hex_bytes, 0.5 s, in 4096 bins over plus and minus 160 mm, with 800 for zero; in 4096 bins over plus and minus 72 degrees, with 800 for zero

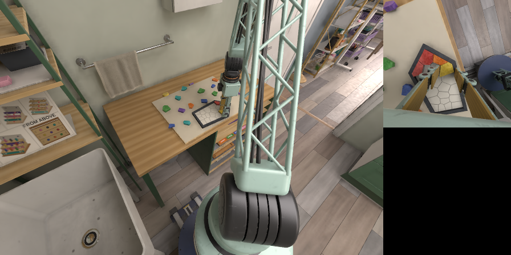R 207 732 742, 0 100 0, 12 0 -99, 53. Base. Camera 784, 0 77 63, 100 0 0

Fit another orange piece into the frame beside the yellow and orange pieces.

83D4E76B37FD7FA55DBD5800800800
